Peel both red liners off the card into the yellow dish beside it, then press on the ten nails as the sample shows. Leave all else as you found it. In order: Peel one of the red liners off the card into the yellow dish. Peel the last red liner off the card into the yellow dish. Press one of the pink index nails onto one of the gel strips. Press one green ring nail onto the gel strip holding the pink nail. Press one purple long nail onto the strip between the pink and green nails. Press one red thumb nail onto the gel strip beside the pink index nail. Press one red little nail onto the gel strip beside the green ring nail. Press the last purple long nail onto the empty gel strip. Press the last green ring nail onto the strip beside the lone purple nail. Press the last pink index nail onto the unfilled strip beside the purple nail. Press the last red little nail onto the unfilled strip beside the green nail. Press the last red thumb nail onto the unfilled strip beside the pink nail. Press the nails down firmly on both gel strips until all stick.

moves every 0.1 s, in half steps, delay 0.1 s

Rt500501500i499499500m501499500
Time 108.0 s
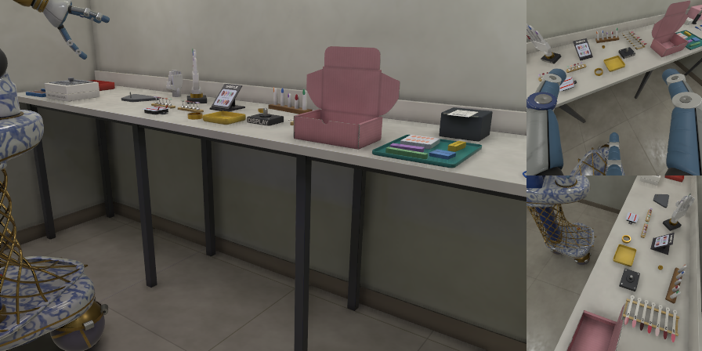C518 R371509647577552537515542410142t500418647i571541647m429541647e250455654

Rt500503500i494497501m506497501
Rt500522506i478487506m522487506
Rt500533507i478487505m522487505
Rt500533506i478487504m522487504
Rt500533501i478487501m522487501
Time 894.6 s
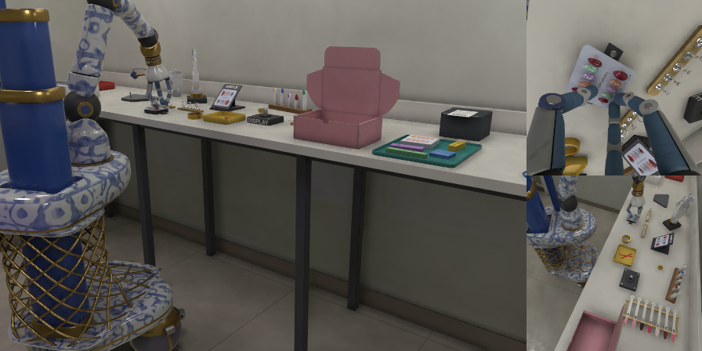C518 R399578739511598516560480577019t500465646i508504647m493504647e377485655

R498500499t500501500
R499500497t500501500
Rt500499499
hold
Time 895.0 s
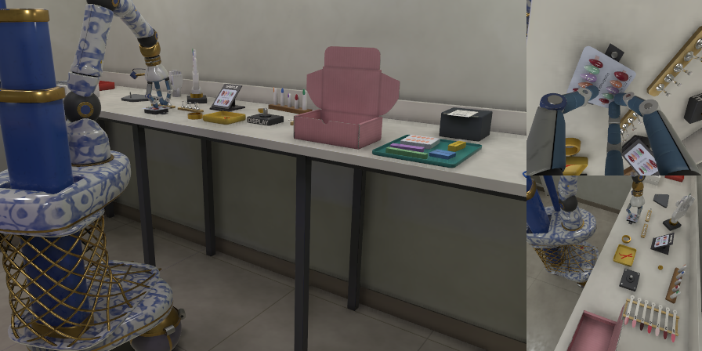C518 R399578739511598516560480577018t500466646i508504647m493504647e377485655

R500500500t500498500
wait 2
Rt500500501
R500498500
hold
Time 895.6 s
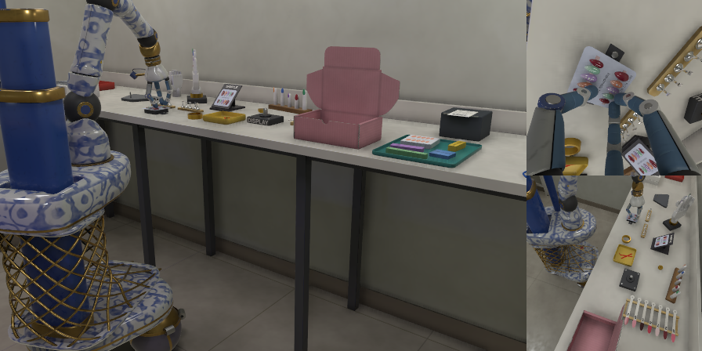C518 R399578739511598516560480577019t500465646i508504647m493504647e377485655

R500498500
R500498500
R502496501t500499500
R502496501
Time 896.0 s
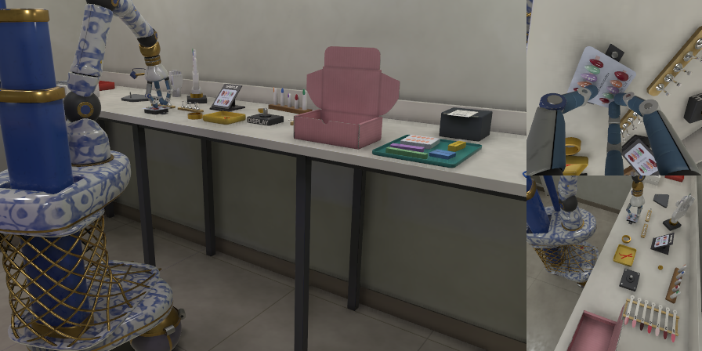C518 R399578739511598516560480577019t500465647i508504647m493504647e377485654

R500496500
R498496499
R496496498
hold
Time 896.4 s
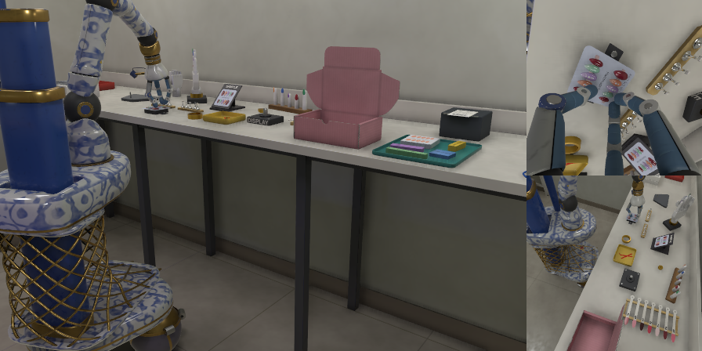C518 R399577739512598516560480577020t500464647i508504647m493504647e376485654

hold
hold
R496498495
R493498492
R493502492
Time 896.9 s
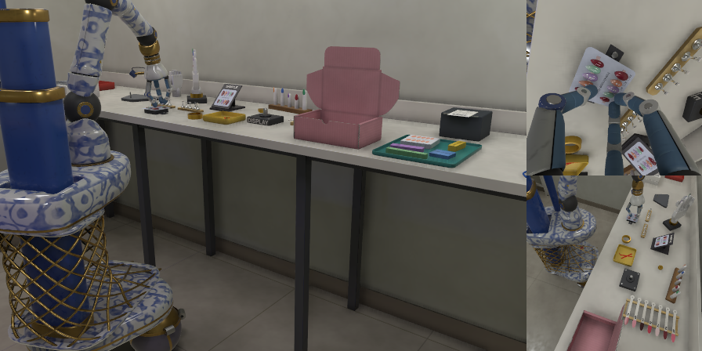C518 R398576738512598516560480577020t500464647i508504647m493504647e375484653

R497506494
R497506496
R498504499
R500504500t500499500
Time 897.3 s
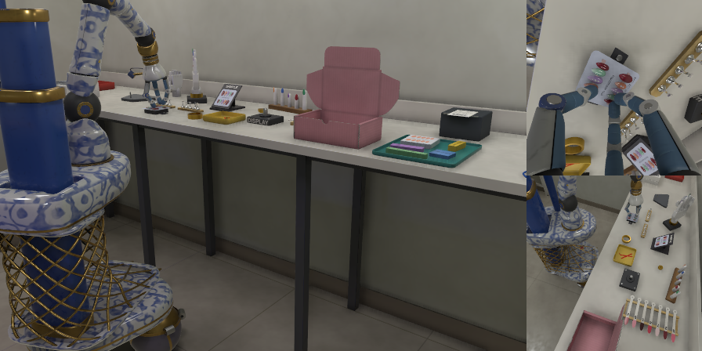C518 R397577737511598516560480577019t500465646i508504647m493504647e375484653

R500506500
Rt500499500
R502506501t500498500
R502508501t500497500
Rt500496501
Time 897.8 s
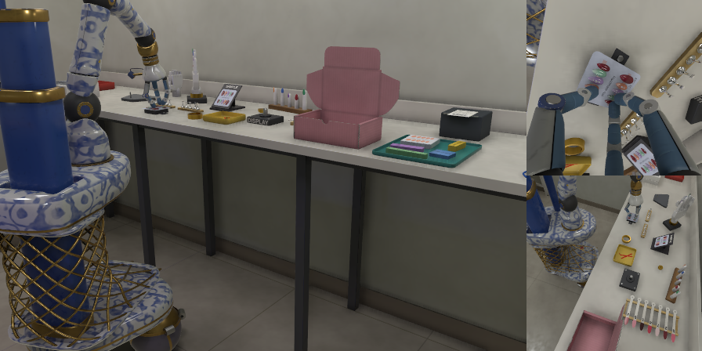C518 R397578737511598516560481577018t500466645i508504647m493504647e375484653

Rt500496502
Rt500496503
Rt500495504
hold
Rt500494503
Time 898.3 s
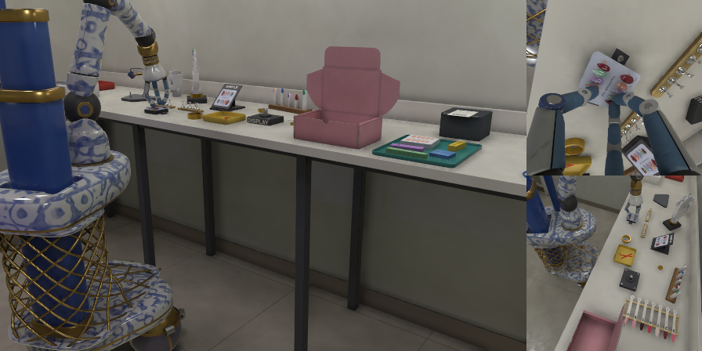C518 R397577737511598516560481577018t500466647i508504647m493504647e375484653

Rt500493502
Rt500492501
Rt500491500
Rt500490499
Rt500490499
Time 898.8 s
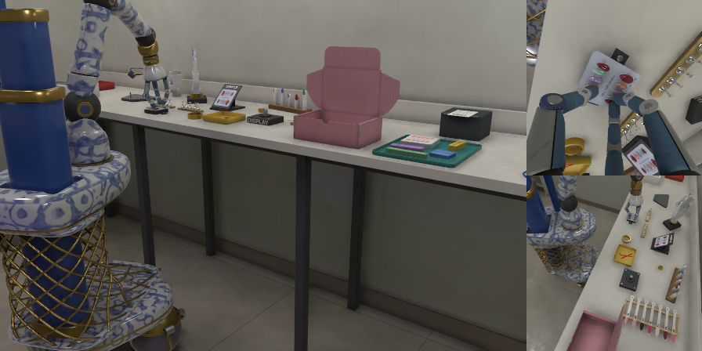C518 R397577737511598516560481577019t500465646i508504647m493504647e375484653

R500508500t500491500
Rt500493502
Rt500495504
Rt500499505
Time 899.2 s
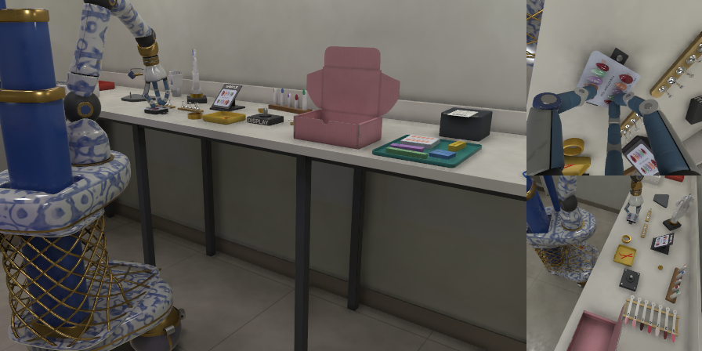C518 R397578737511598516560481577020t500464645i508504647m493504647e375484653

R500506500t500502504
R500506500t500502504
R501506503t500500502
R503504504t500498501
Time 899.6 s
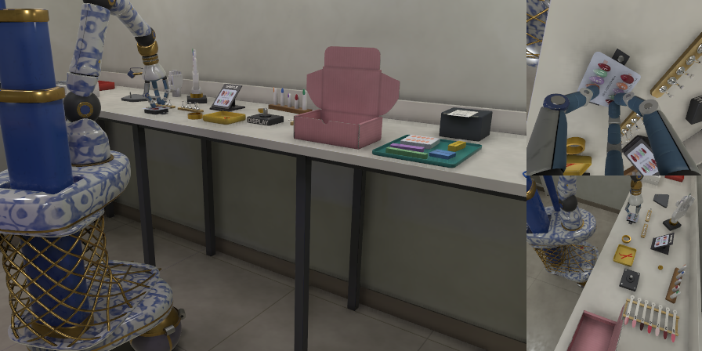C518 R397577736511598515560481578017t500467649i508504647m493504647e375484653

R503504504t500496498
R501502503t500493497
R500498500t500493497
R500494500t500494496
